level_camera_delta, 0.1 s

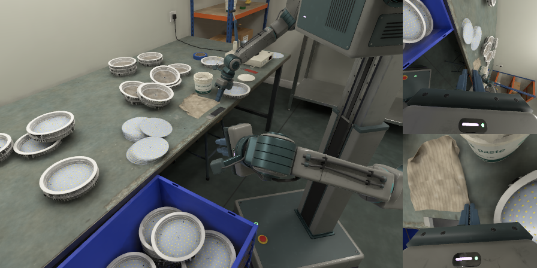R 87 643 1199, -32 95 -9, 56 26 79, 2. L 51 409 504, -39 51 77, -20 -86 47, 12. Camera 1412, 0 59 81, 100 1 0

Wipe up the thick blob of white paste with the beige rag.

R500500500500500500512 L500500500500500500500
